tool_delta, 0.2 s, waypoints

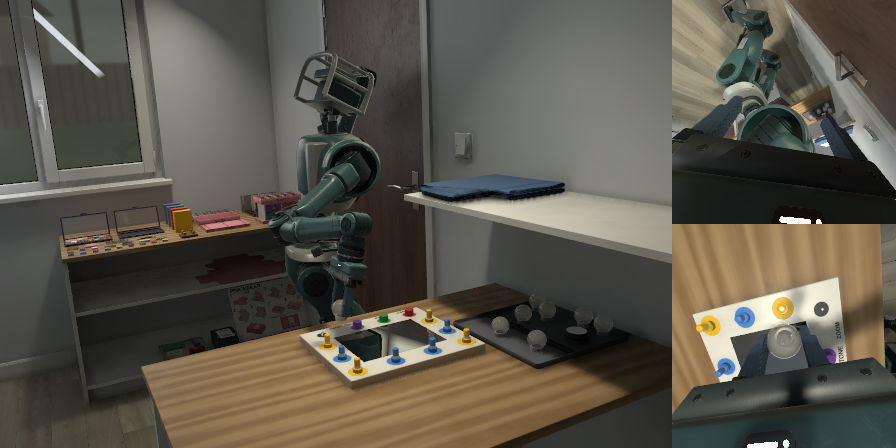R -19 504 1364, -24 96 -12, -42 0 91, 43. L -3 200 2411, 22 81 -54, 89 -40 -23, 110. Base. Camera 618, -1 21 98, 100 6 0

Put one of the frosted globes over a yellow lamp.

R508502508500501500487 L500500500501499501500 B500500500
